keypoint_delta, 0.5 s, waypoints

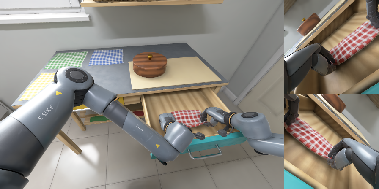R 327 524 322, -2 99 11, -22 -11 97, 6, tips 17 37 122, 25 59 124, 6 59 124, -13 41 62. L 125 531 296, -1 99 12, 9 12 -99, 6, tips 17 -36 123, 24 -58 124, 6 -59 124, -13 -41 62. Base. Head 0 45. Camera 1219, 0 71 71, 100 0 0

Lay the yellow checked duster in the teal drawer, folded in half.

R500498496502502489496499513t500493501i501506500m500505501r500500505 L500499497501501488499498512t500507500i501494500m500495500r500500505 E500500
